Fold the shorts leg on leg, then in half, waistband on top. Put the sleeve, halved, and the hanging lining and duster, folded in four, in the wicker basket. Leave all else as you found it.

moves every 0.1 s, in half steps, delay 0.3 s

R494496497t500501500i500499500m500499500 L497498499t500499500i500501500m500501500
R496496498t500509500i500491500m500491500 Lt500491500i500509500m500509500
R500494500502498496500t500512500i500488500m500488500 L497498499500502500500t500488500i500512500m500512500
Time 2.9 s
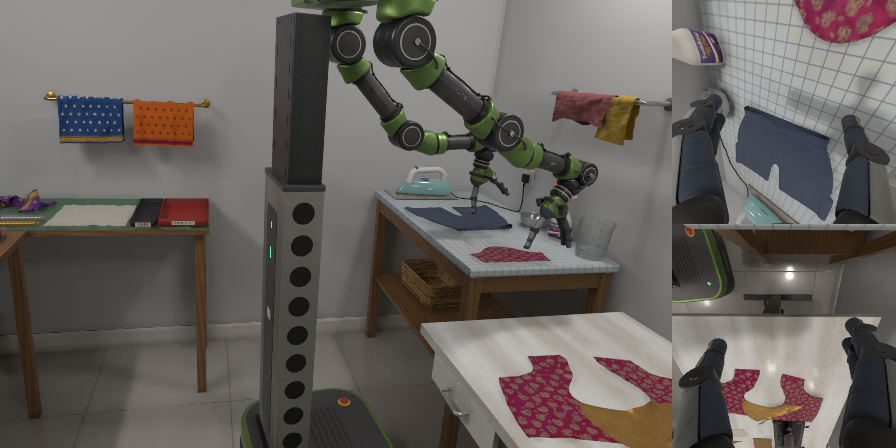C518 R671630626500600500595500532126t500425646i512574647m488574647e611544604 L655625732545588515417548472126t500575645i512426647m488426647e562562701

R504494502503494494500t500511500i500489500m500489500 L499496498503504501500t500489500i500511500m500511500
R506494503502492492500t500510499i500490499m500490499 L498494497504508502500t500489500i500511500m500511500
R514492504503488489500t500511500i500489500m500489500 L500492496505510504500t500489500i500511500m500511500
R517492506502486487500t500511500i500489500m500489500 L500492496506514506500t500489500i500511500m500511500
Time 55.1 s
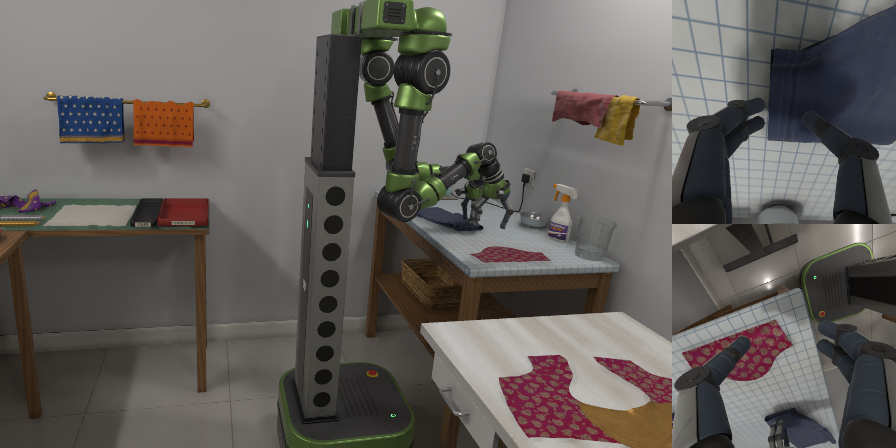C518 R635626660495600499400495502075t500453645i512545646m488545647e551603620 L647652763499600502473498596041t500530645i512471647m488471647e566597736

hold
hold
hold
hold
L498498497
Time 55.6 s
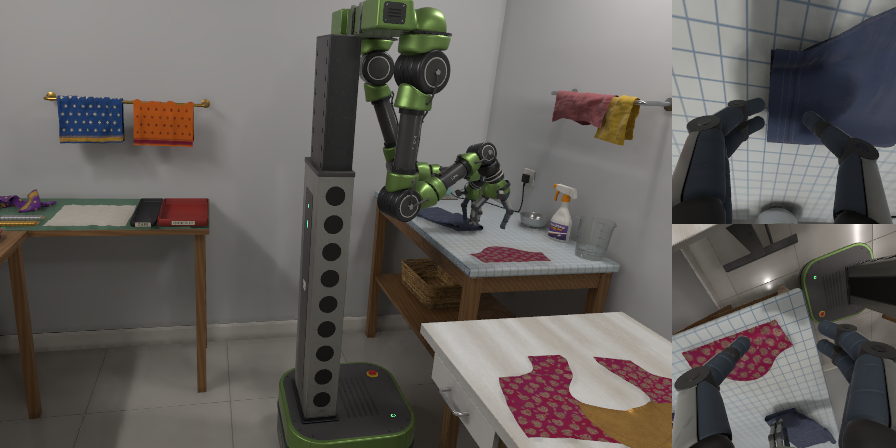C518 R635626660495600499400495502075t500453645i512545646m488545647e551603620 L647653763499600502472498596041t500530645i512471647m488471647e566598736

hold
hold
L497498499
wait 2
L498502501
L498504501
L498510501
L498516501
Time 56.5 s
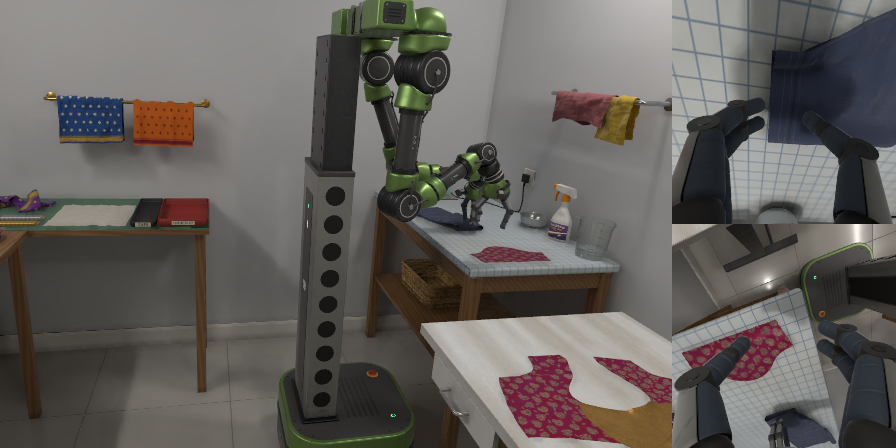C518 R635626660495600499400495502075t500453645i512545646m488545647e551603620 L647653763499600502472498596041t500530645i512471647m488471647e566598736

L498522501
L498526501
L498526501
L498524501
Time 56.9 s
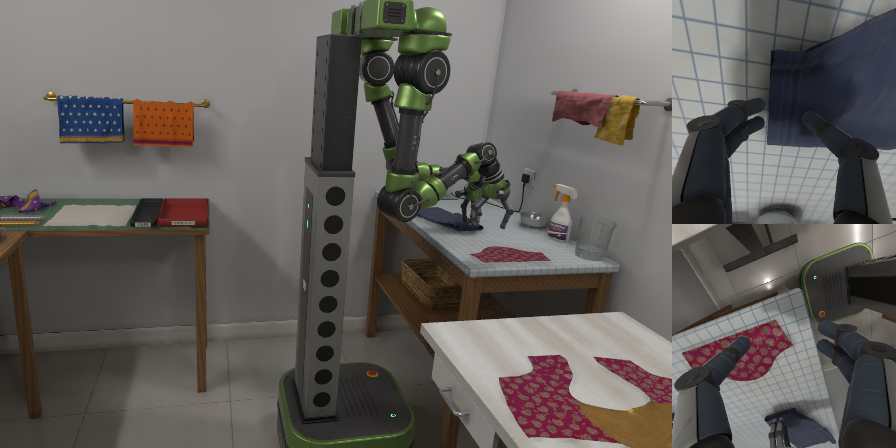C518 R635626660495600499400495502075t500453645i512545646m488545647e551603620 L647655763499600502472498596041t500530645i512471647m488471647e566598736

L498518501
L497512499
hold
Lm500501500
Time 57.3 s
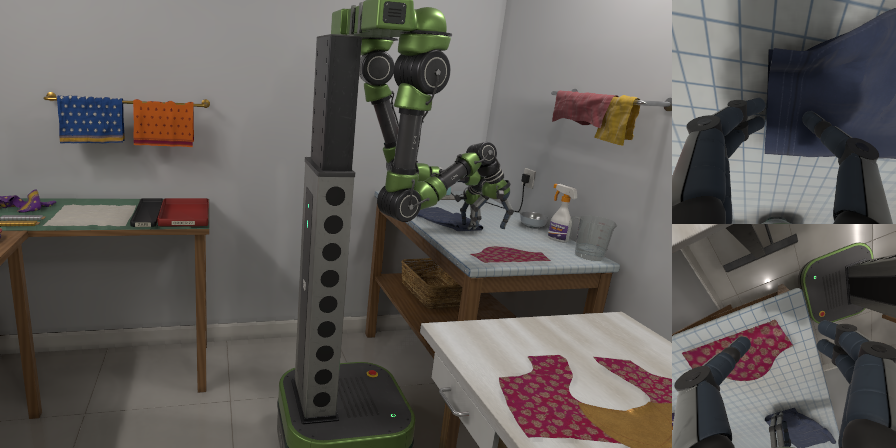C518 R635626660495600499400495502075t500453645i512545646m488545647e551603620 L647659763499600502472498596041t500530645i512471647m488471647e567597736

L497504502t500496499i500504499m500504499
L496504505t500497500i500503500m500504500
Lt500493499i500505499m500505499
L496502505t500482495i500513497m500513497
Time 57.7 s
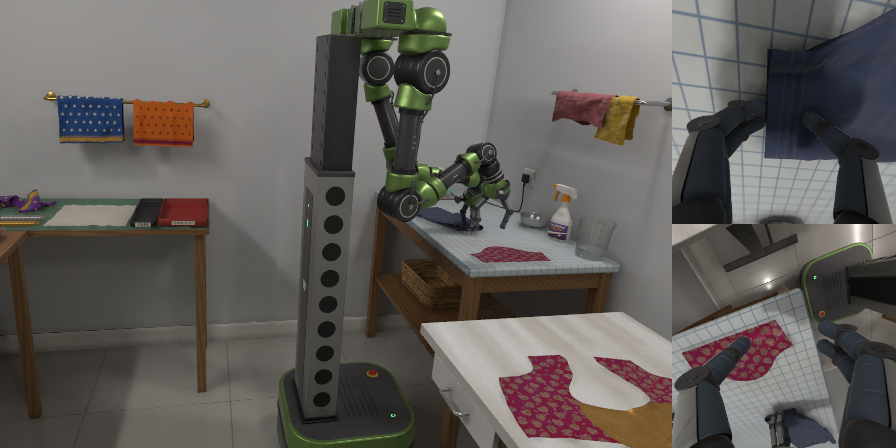C518 R635626660495600499400495502075t500453645i512545646m488545647e551603620 L647660763499600502472497596041t500529645i512471647m488471647e567597736

L496502505t500472489i500522493m500522493
L496502505t500472487i500523492m500522492
L496502505t500483492i500517494m500516494
L497500506t500495500i500508499m500507499
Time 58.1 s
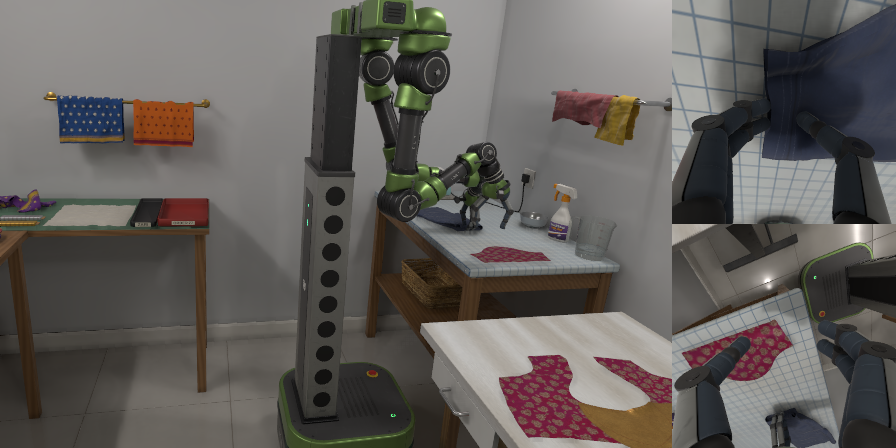C518 R635626660495600499400495502075t500453645i512545646m488545647e551603620 L647660764499600502472497596021t500518643i512480645m488481645e567597736

L497500506t500501504i500503501m500503501
L497500506t500502504i500502501m500502501
L497500506
L497502506t500504503i500501500m500501500
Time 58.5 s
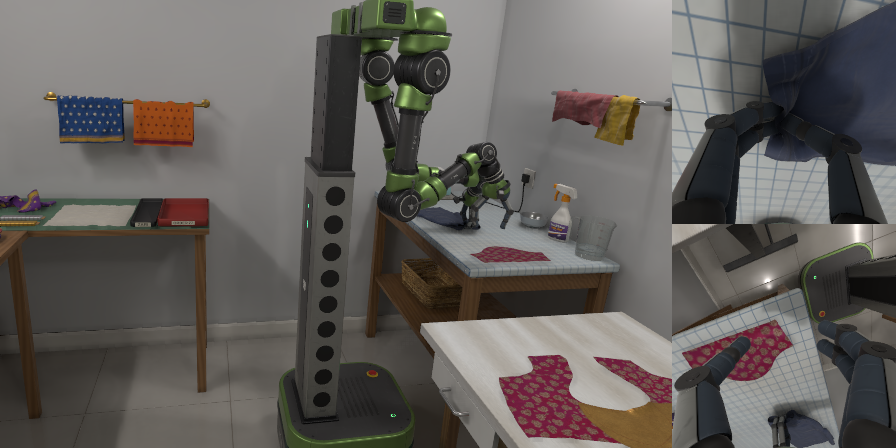C518 R635626660495600499400495502075t500453645i512545646m488545647e551603620 L646661765499600502472498596000t500504638i512491643m488491643e566598736

Lt500505503i500500501m500500501
Lt500506503i500499501m500499501
Lt500506503m500499501
Lt500507504i500499501m500499501
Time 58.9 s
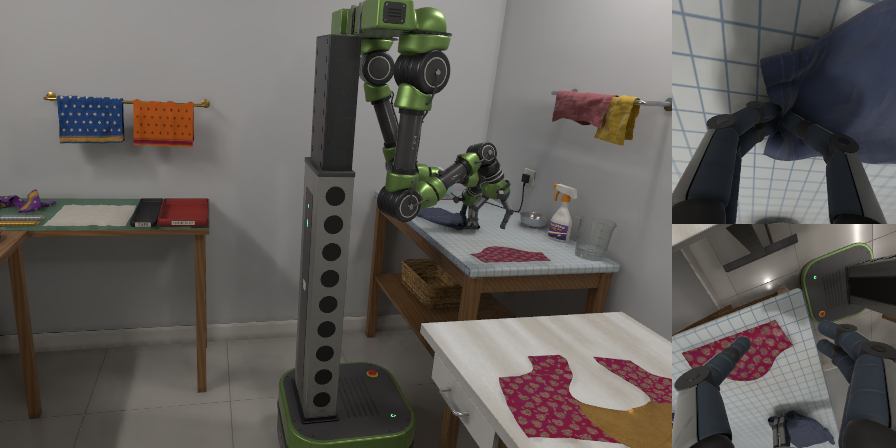C518 R635626660495600499400495502075t500453645i512545646m488545647e551603620 L646661766499600502472498596000t500505641i512490644m488490644e566598736

Lm500498501
Li500498501
Li500499500
Lt500499500i500505498m500505498
Lt500490496i500513495m500513495
Lt500481489i500520491m500520491
L497502499t500480487i500520490m500520490
Li500520490
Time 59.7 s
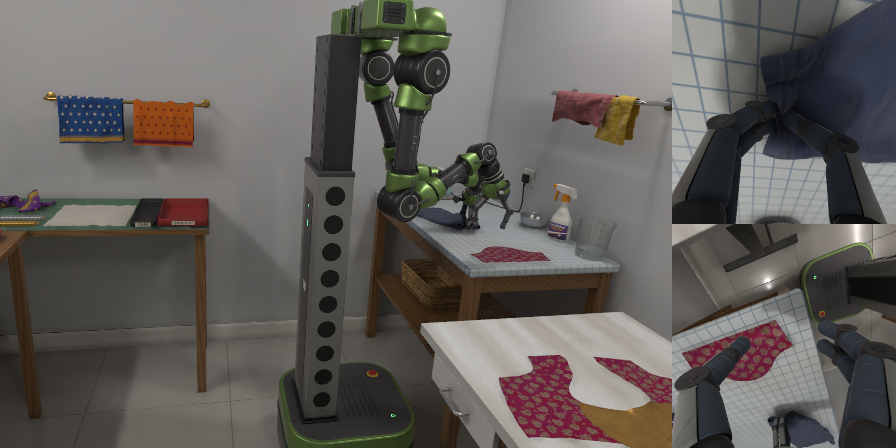C518 R635626660495600499400495502075t500453645i512545646m488545647e551603620 L646660766499600502472498596000t500506642i512490645m488490645e566598737

L497498499
L497492499
L496484500499500498500
L497474502
L497464506496500498500
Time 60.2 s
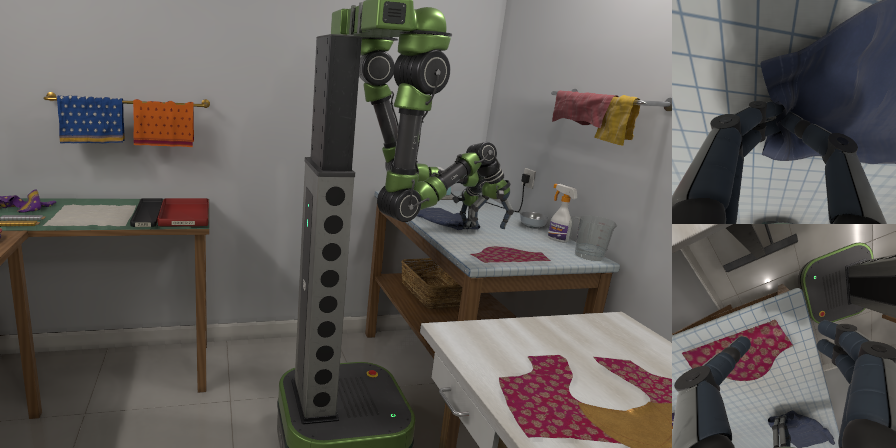C518 R635626660495600499400495502075t500453645i512545646m488545647e551603620 L646660766499600502472498596000t500504641i512493644m488492645e566598737

L497456511
L495452515496500500500
L493452520496500500500
L492452526495500499500
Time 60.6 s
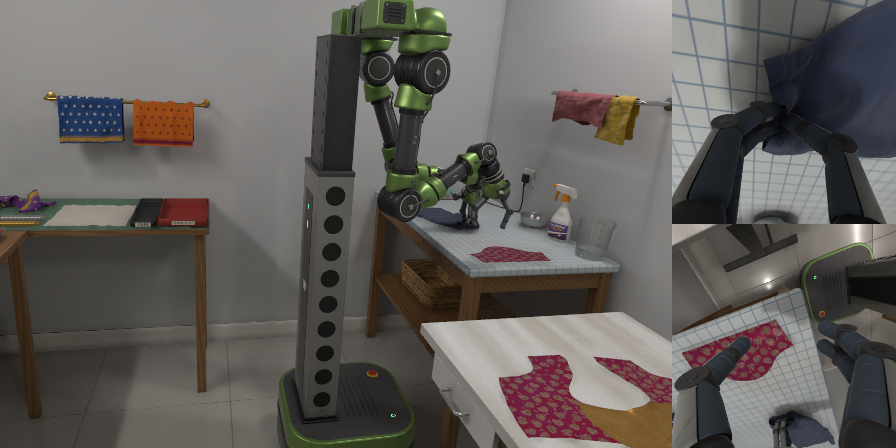C518 R635626660495600499400495502075t500453645i512545646m488545647e551603620 L646656767500600501472499596000t500504641i512493644m488492645e565598737

L489454529
L489456534496500498500
L488458535
L487460537497500499500
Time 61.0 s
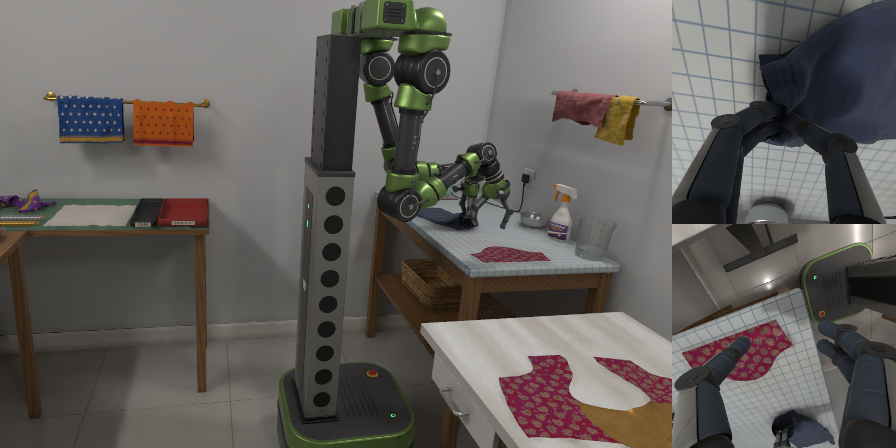C518 R635626660495600499400495502075t500453645i512545646m488545647e551603620 L645648770500600498472502596000t500504641i512493644m488492645e565598738

L487466537497500499500
L489472534497500499500
L490480527497500499500
L493486520
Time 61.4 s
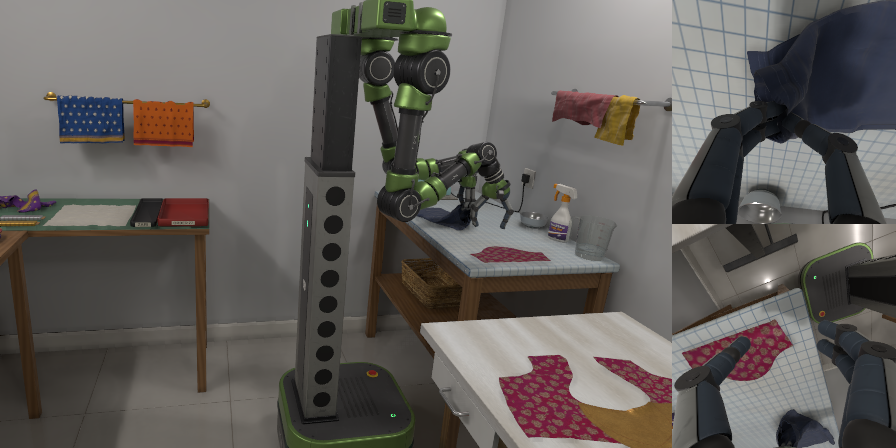C518 R635626660495600499400495502075t500453645i512545646m488545647e551603620 L643642776501600496472504596000t500504641i512493644m488492645e564598740

L495490512
hold
hold
hold
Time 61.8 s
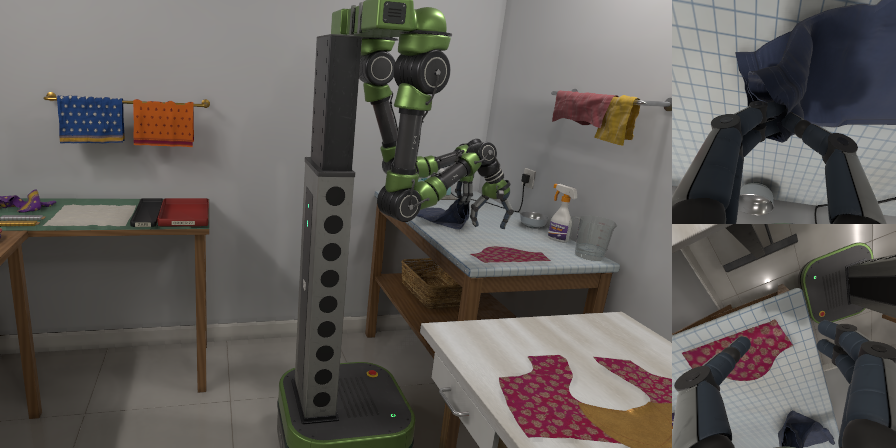C518 R635626660495600499400495502075t500453645i512545646m488545647e551603620 L642639780502600495472505596000t500504641i512493644m488492645e564598741

L500500496
L500502491
L503508485
L503512477503500501500
L505518469
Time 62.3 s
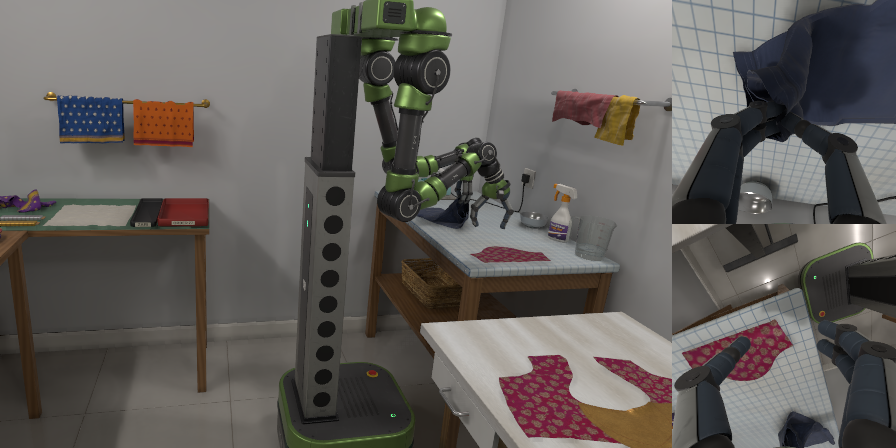C518 R635626660495600499400495502075t500453645i512545646m488545647e551603620 L642638781502600495472505596000t500504641i512493644m488492645e565598742

L507524464503500501500
L508530461503500501500
L509536460504500500500
L509540463504500500500
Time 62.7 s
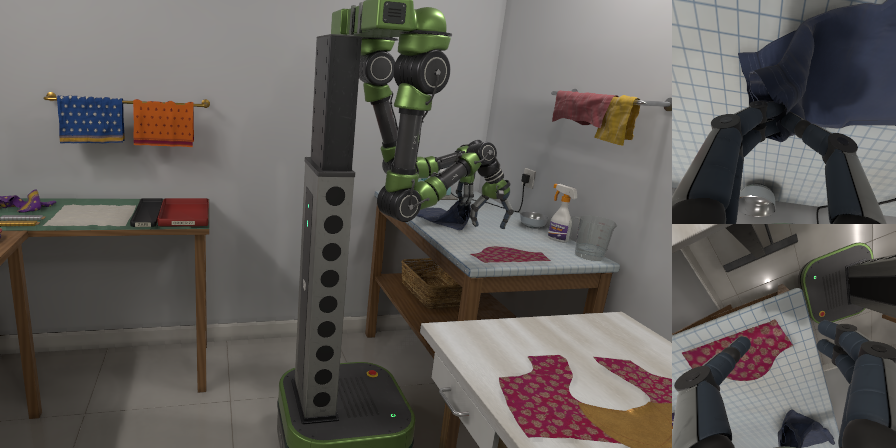C518 R635626660495600498400495502075t500453645i512545646m488545647e551603620 L643641777501600496472504596000t500504641i512493644m488492645e564598740

L508540466504500500500
L505542472503500501500
L504544475504500502500
L503544482
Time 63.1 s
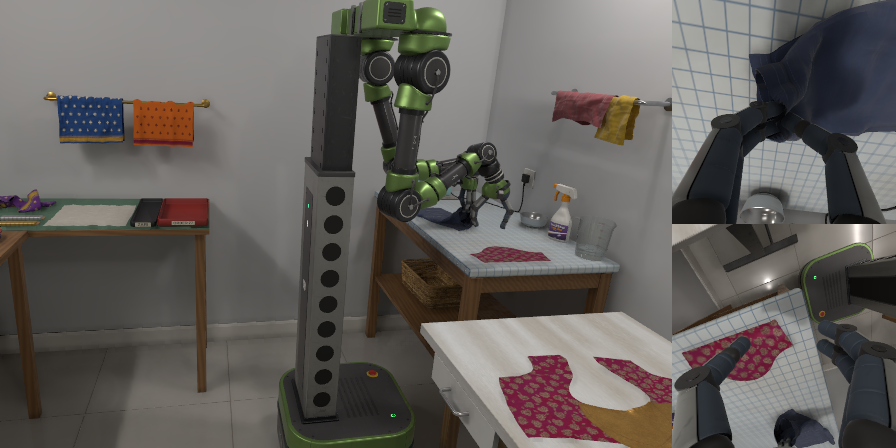C518 R635626660495600499400495502075t500453645i512545646m488545647e551603620 L645647771501600498472502596000t500504641i512493644m488492645e565598738

L503542485504500500500
L501536490504500500500
L499528494
L498520497
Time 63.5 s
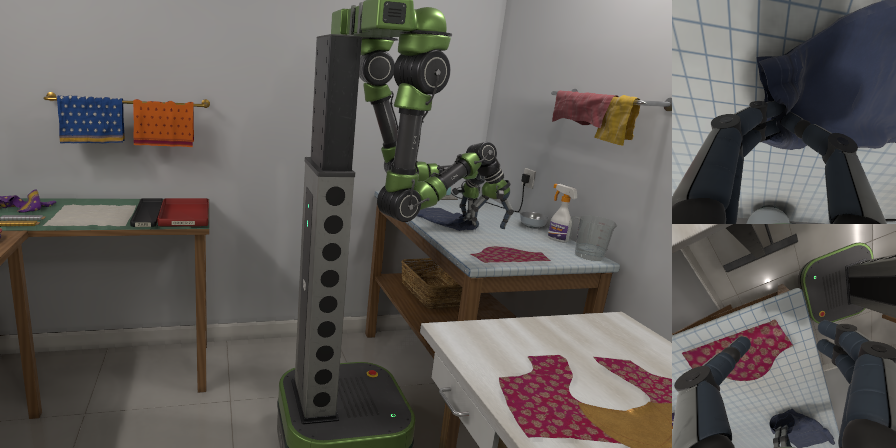C518 R635626660495600499400495502075t500453645i512545646m488545647e551603620 L646654767500600500472500596000t500504641i512493644m488492645e565598737

L499512498t500481489i500518491
L499506498t500488493i500512494m500513494
L500502496t500502501i500500499m500501499
Lt500514504i500489502m500490502
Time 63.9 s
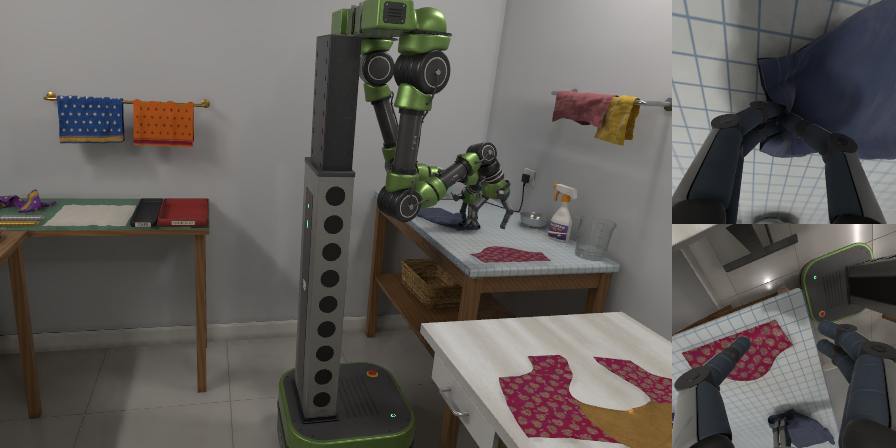C518 R635626660495600499400495502075t500453645i512545646m488545647e551603620 L646659766500600502472498596000t500504641i512493644m488492645e566598736

L499500494t500514505i500490502m500491502
L500500496t500519504i500484502m500484502
L500500496t500514503i500488502m500488502
L500502496t500517501i500484501m500486501
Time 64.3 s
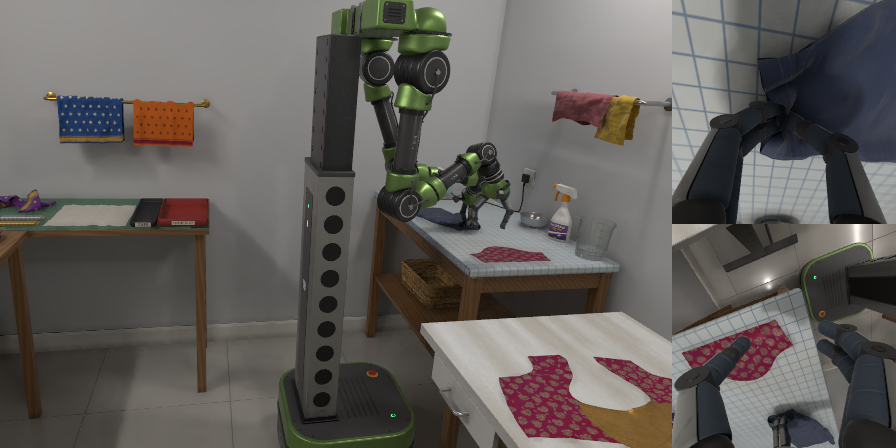C518 R635626660495600499400495502075t500453645i512545646m488545647e551603620 L646660766500600502472498596005t500511643i512489645m488489645e566598736

L500500496t500513501i500494500m500495500
L498498497t500514500i500496500m500496500
L498494497t500513500i500497500m500497500
L498490497
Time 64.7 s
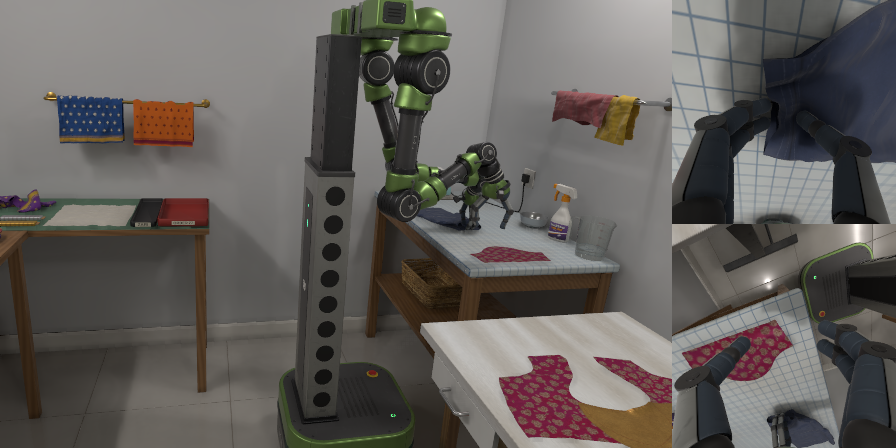C518 R635626660495600499400495502075t500453645i512545646m488545647e551603620 L647660765500600502472498596036t500527646i512473647m488474647e566598736

L498486497t500508499i500495500m500494500
L500486496t500498500
L500486496t500497500i500494500m500494500
L500486496t500496500i500496500
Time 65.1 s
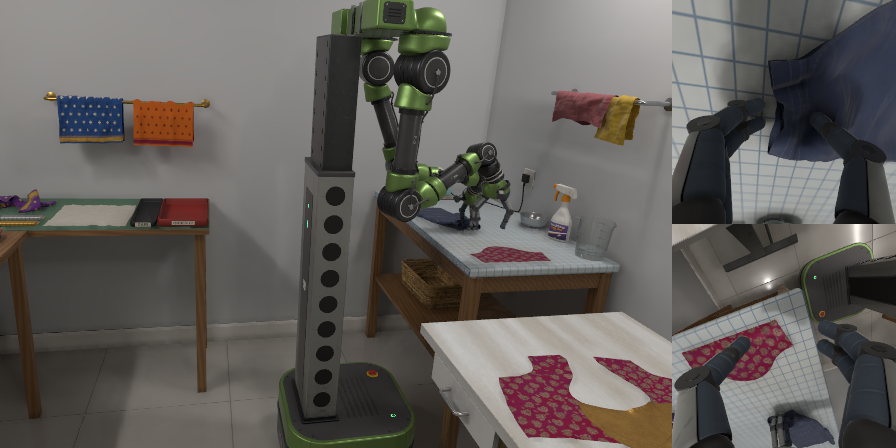C518 R635626660495600499400495502075t500453645i512545646m488545647e551603620 L647659764500600502472498596053t500540646i512470647m488471647e566598736

L500486496t500498500
hold
Lt500499500
hold
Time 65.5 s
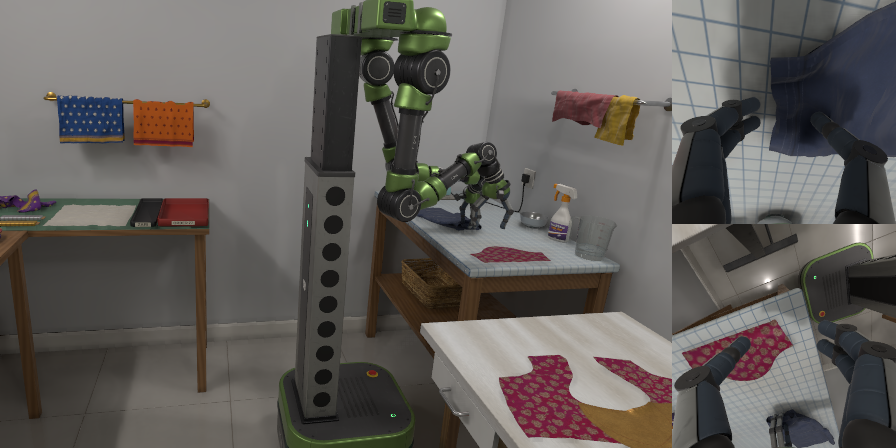C518 R635626660495600499400495502075t500453645i512545646m488545647e551603620 L647657764500600502472498596056t500539645i512465647m488465647e566598736

hold
L497498499
L497496499t500499500
L498494501497500499500
L497490502i500501500m500501500
L496490505495500499500t500499500
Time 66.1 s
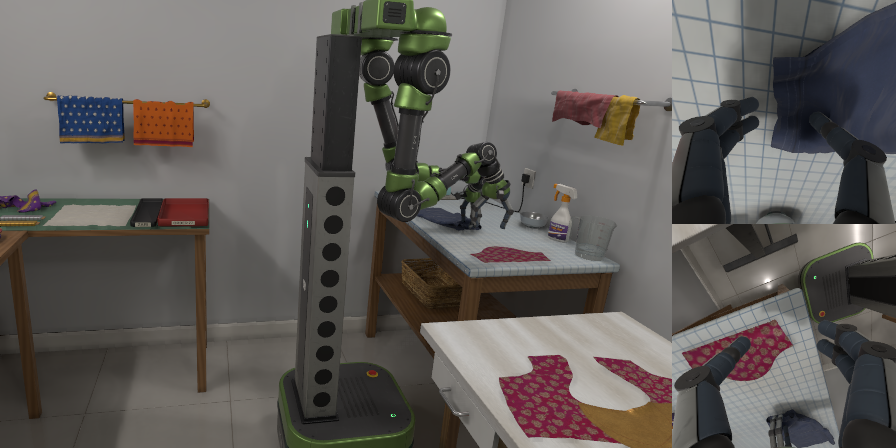C518 R635626660495600499400495502075t500453645i512545646m488545647e551603620 L647656763500600502472498596056t500537645i512464647m488465647e566598736

L495490507
L495492515
L494494517497500499500
L493498525
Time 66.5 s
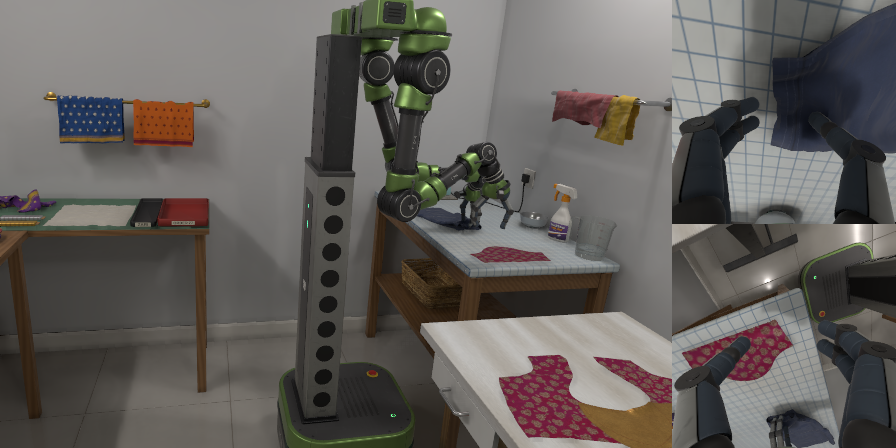C518 R635626660495600499400495502075t500453645i512545646m488545647e551603620 L647655764500600500472500596054t500537645i512465647m488465647e565598736

L494500529
L495502531
L495502528
L496504521
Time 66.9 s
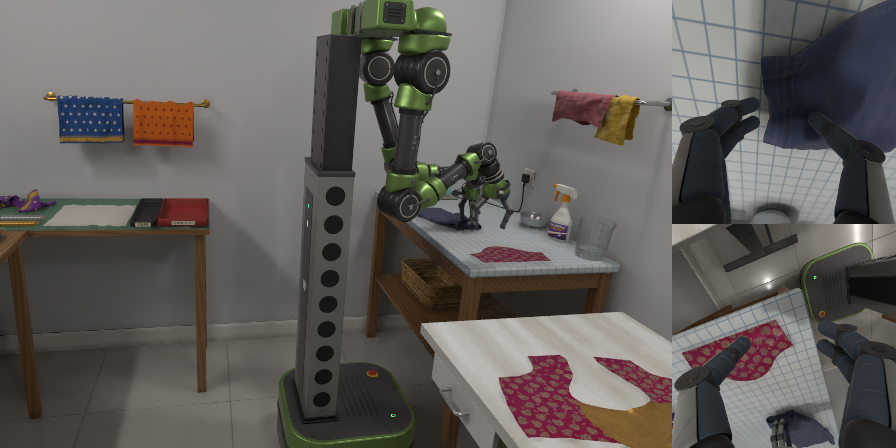C518 R635626660495600499400495502075t500453645i512545646m488545647e551603620 L646654768500600498472502596054t500536645i512465647m488465647e565598737

L495506512
L498510504
L498512501
L498516501
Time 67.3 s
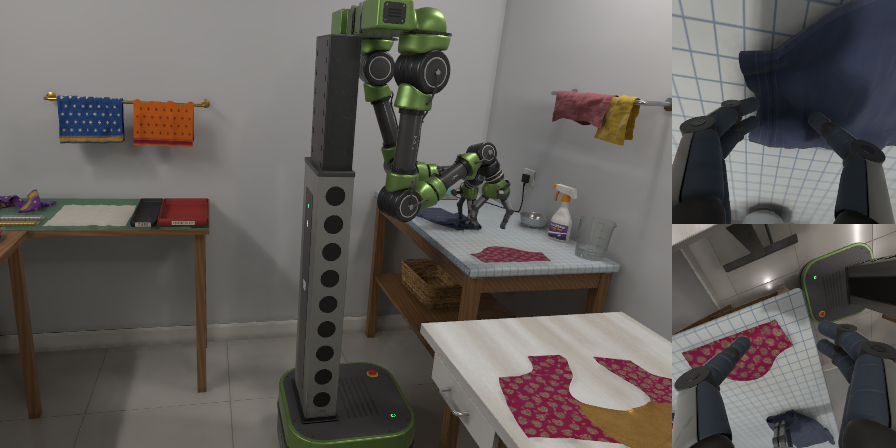C518 R635626660495600499400495502075t500453645i512545646m488545647e551603620 L645655772500600498472502596054t500536645i512465647m488465647e565598738

L497518499
L497520499
L497518499
L499514498
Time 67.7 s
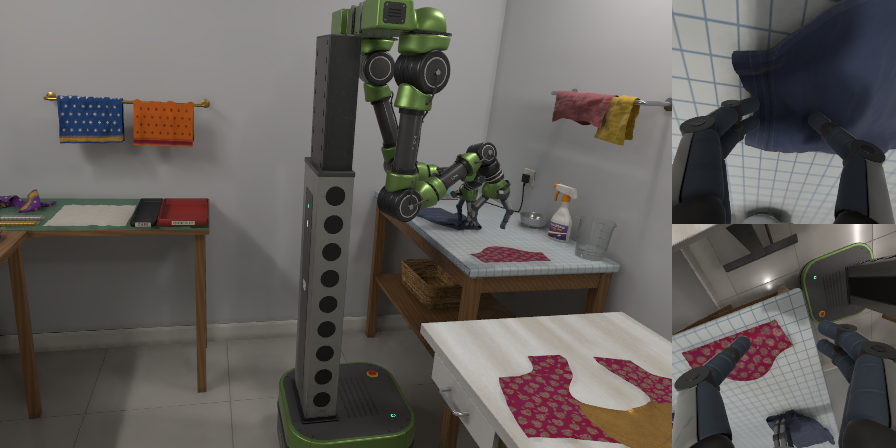C518 R635626660495600499400495502075t500453645i512545646m488545647e551603620 L645657772501600498472502596054t500536645i512465647m488465647e565598738

L499510498
Li500499500m500499500
hold
L498508501
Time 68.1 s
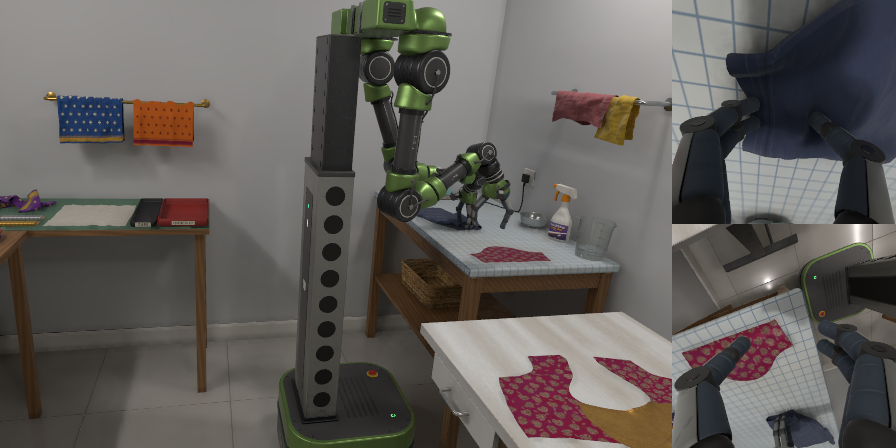C518 R635626660495600499400495502075t500453645i512545646m488545647e551603620 L645660772501600498472502596053t500536645i512466646m488466647e565598739

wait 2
L497508502t500497500i500502500m500502500
L498508504t500489498i500508499m500508499
L496508505t500479495i500516498m500516497
L497508506t500470489i500525494m500525493
L495506507t500474490i500524494m500523494
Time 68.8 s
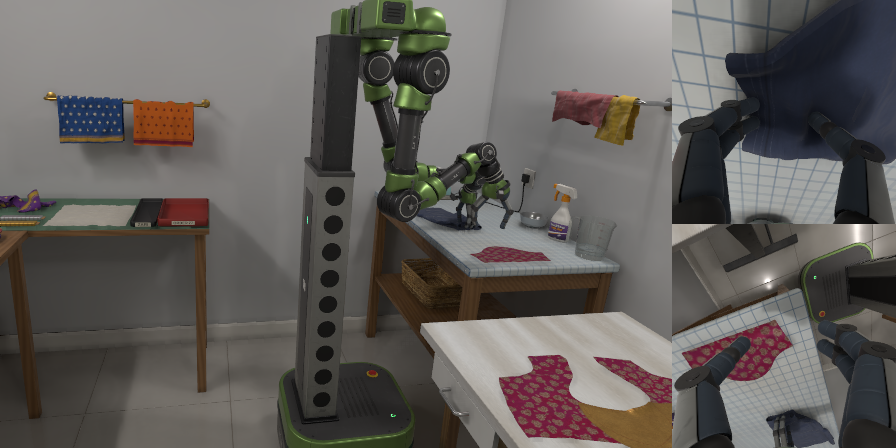C518 R635626660495600499400495502075t500453645i512545646m488545647e552603620 L645660772501600498472502596051t500534645i512466646m488466646e565598739

L493506508t500486496i500516497m500514497
Lt500499503i500506501m500505501
L494502506t500503504i500502502m500502502
L493504508t500506504i500499502m500499502
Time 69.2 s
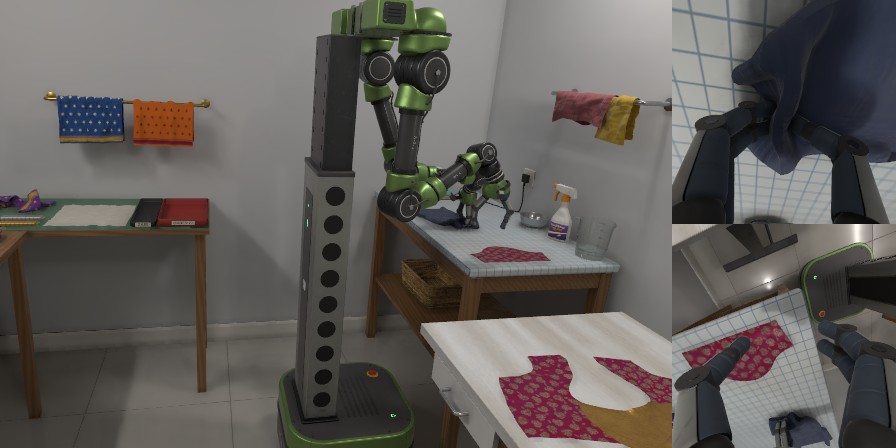C518 R635626660495600499400495502075t500453645i512545646m488545647e552603620 L645661773501600498472502596004t500508637i512486642m488487642e565598739

Lt500510504i500495502m500494502
L493506508t500512505i500492503m500491503
L493508508i500494503m500494503
L493508508t500507503i500495503m500495503
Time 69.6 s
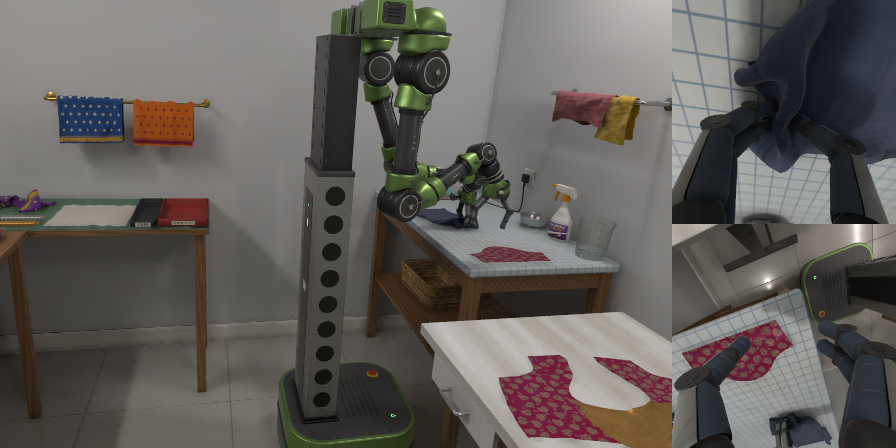C518 R635626660495600499400495502075t500453645i512545646m488545647e551603620 L645660773501600498472502596012t500514642i512484644m488485644e565598739

Lt500502501i500499502m500499502
L494510506t500496499i500502500m500502500
L492512507t500489496i500507498m500507498
L493512508t500482493i500513496m500513496
